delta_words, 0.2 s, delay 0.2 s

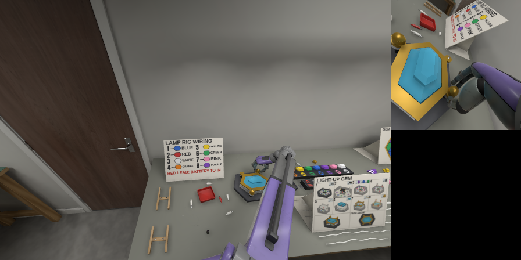R 447 764 595, 1 100 0, -92 1 40, 29, tips 15 26 122, 24 70 123, 6 69 123, -8 31 78, -18 32 70. Base. Camera 1703, 0 57 82, 100 0 0

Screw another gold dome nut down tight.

R right 1 tipaway 0 close 4t500504500i500496500m500497500r500500500l501500500 B500500500
